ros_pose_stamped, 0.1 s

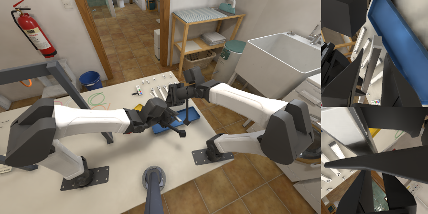R 297 -107 134, 41 69 -60, -40 73 56, 17. L 235 -144 119, 54 -63 -56, -29 49 -83, 34. Camera -86 -13 638, 60 -10 -79, -17 -99 0
right_pose: {position: {x: 0.2966, y: -0.1074, z: 0.1338}, orientation: {x: -0.113, y: 0.887, z: 0.351, w: 0.278}}
right_gripper: {position: 0.0167}
left_pose: {position: {x: 0.2353, y: -0.1440, z: 0.1190}, orientation: {x: -0.265, y: 0.842, z: -0.432, w: 0.185}}
left_gripper: {position: 0.0337}

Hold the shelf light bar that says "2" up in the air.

right_gripper: {position: 0.0067}
left_pose: {position: {x: 0.2359, y: -0.1459, z: 0.1219}, orientation: {x: -0.266, y: 0.839, z: -0.438, w: 0.184}}
left_gripper: {position: 0.0073}
